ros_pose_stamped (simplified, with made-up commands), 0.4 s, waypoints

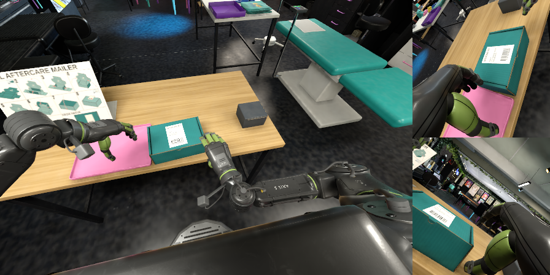R 392 -73 928, 70 14 -70, 69 14 71, 76, tips 15 1 124, 21 92 125, 4 92 125, -12 93 121, -27 92 108. L 419 203 993, 1 0 -100, -76 65 -1, 76, tips 15 -1 125, 21 -92 126, 3 -92 125, -13 -93 122, -28 -94 107. Base. Head -11 54. Camera 94 -14 1431, 57 -11 -81, -20 -98 0
right_pose: {position: {x: 0.3917, y: -0.0735, z: 0.9284}, orientation: {x: 0.582, y: 0.716, z: 0.298, w: 0.245}}
right_gripper: {position: 0.0762}
right_thumb: {thumb_x: 0.0148, thumb_y: 0.0009, thumb_z: 0.1242}
right_index: {index_x: 0.0206, index_y: 0.0924, index_z: 0.1252}
right_middle: {middle_x: 0.0039, middle_y: 0.0919, middle_z: 0.1250}
right_ring: {ring_x: -0.0123, ring_y: 0.0926, ring_z: 0.1213}
right_little: {little_x: -0.0274, little_y: 0.0923, little_z: 0.1079}
left_pose: {position: {x: 0.4188, y: 0.2032, z: 0.9931}, orientation: {x: -0.418, y: 0.908, z: -0.003, w: 0.002}}
left_gripper: {position: 0.0763}
left_thumb: {thumb_x: 0.0153, thumb_y: -0.0008, thumb_z: 0.1247}
left_index: {index_x: 0.0212, index_y: -0.0920, index_z: 0.1256}
left_middle: {middle_x: 0.0035, middle_y: -0.0923, middle_z: 0.1250}
left_ring: {ring_x: -0.0128, ring_y: -0.0929, ring_z: 0.1219}
left_little: {little_x: -0.0275, little_y: -0.0942, little_z: 0.1073}
base: {forward: 0.0000, left: 0.0000, turn_left: 0.000}
head: {pan: -0.197, tilt: 0.948}

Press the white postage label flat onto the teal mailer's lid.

right_pose: {position: {x: 0.3923, y: -0.1049, z: 0.9517}, orientation: {x: 0.565, y: 0.729, z: 0.307, w: 0.236}}
right_gripper: {position: 0.0759}
right_thumb: {thumb_x: 0.0149, thumb_y: 0.0009, thumb_z: 0.1242}
right_index: {index_x: 0.0206, index_y: 0.0926, index_z: 0.1251}
right_middle: {middle_x: 0.0040, middle_y: 0.0915, middle_z: 0.1254}
right_ring: {ring_x: -0.0122, ring_y: 0.0928, ring_z: 0.1213}
right_little: {little_x: -0.0275, little_y: 0.0940, little_z: 0.1078}
left_pose: {position: {x: 0.4178, y: 0.2033, z: 0.9931}, orientation: {x: -0.418, y: 0.909, z: -0.003, w: 0.002}}
left_gripper: {position: 0.0764}
left_thumb: {thumb_x: 0.0154, thumb_y: -0.0009, thumb_z: 0.1247}
left_index: {index_x: 0.0211, index_y: -0.0919, index_z: 0.1254}
left_middle: {middle_x: 0.0035, middle_y: -0.0924, middle_z: 0.1250}
left_ring: {ring_x: -0.0127, ring_y: -0.0923, ring_z: 0.1218}
left_little: {little_x: -0.0278, little_y: -0.0943, little_z: 0.1074}
base: {forward: 0.0000, left: 0.0001, turn_left: 0.000}
